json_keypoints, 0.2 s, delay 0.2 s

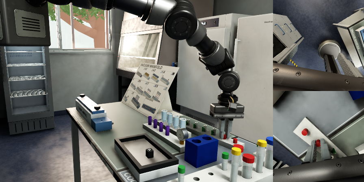R 336 -772 36, 0 0 -100, -32 95 0, 12. L 503 384 452, 0 0 -100, 0 -100 0, 110. Base. Camera -502 -669 362, 94 28 -20, 29 -96 0
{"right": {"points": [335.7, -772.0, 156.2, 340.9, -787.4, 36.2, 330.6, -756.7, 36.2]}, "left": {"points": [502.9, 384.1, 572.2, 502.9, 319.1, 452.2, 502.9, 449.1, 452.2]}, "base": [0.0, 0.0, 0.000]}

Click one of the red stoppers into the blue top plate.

{"right": {"points": [336.8, -771.7, 182.0, 341.2, -784.9, 62.0, 332.4, -758.8, 62.0]}, "left": {"points": [503.0, 384.1, 572.2, 503.0, 319.1, 452.2, 502.9, 449.1, 452.1]}}
